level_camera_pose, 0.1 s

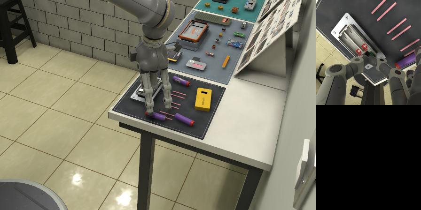R 10 698 947, -5 99 13, 39 14 -91, 0, tips 0 -10 175, 30 109 169, 0 7 177, -30 109 169. Camera 751, 4 63 77, 100 -7 0
R503675487495599513539514409000t500500500i500500500m500500500r500500500

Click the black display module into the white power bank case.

R503676487495599512539513409000t500510496i500492505m500484493r500492505
